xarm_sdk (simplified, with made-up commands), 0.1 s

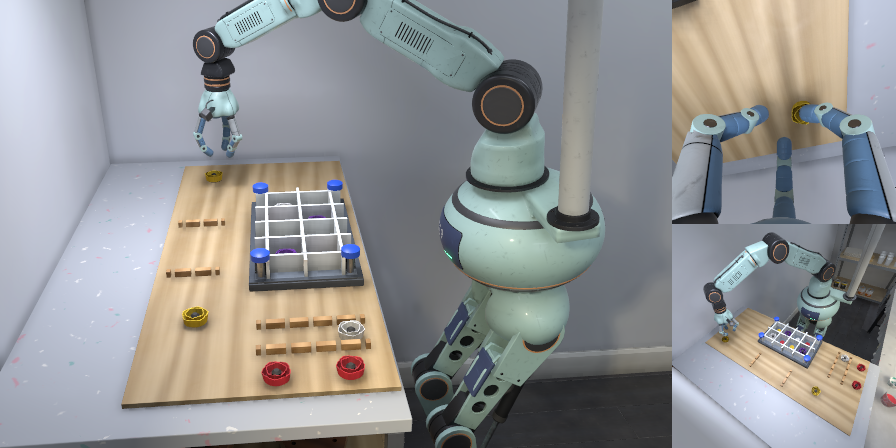R 562 -313 105, 2 -1 -100, 71 -70 2, 39, tips 0 -27 146, 24 14 146, -24 14 146. Base. Camera 453 1255 685, -9 -89 -45, -99 11 0
arm.set_servo_cartesian([562.1, -312.8, 105.4, 178.9, -0.1, 45.6])
arm.set_gripper_position(234)
arm.move_thumb(0.0, -27.3, 146.2)
arm.move_index(24.0, 13.8, 146.3)
arm.move_middle(-23.7, 14.1, 146.4)
base.move(0.0, 0.0, 0.0)

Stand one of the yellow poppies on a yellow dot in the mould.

arm.set_servo_cartesian([583.1, -344.1, 80.5, 179.6, 0.1, 46.1])
arm.move_thumb(0.0, -28.1, 146.3)
arm.move_index(24.1, 13.9, 146.3)
arm.move_middle(-24.4, 13.7, 146.4)
base.move(0.0, 0.2, 0.0)
